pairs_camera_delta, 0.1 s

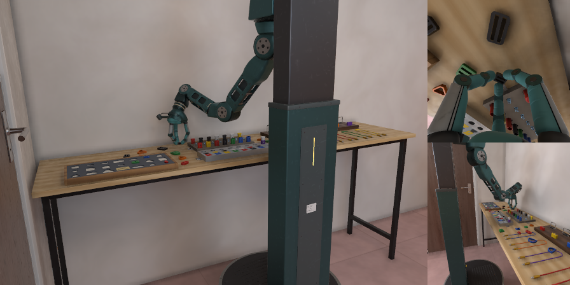R -172 -6 1670, 2 97 24, 64 -20 74, 19, tips 0 -16 152, 16 9 153, -16 9 152. Base. Camera 426, -3 -97 -24

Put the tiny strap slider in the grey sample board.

position x=-29 y=-14 z=-46 rotation rx=+0.1 ry=+2.4 rz=+0.6 grip=-3 thumb thumb_x=+0 thumb_y=+1 thumb_z=+0 index index_x=-2 index_y=-1 index_z=-1 middle middle_x=+2 middle_y=-1 middle_z=-1 | base forward=+0 left=+0 turn_left=+0.0
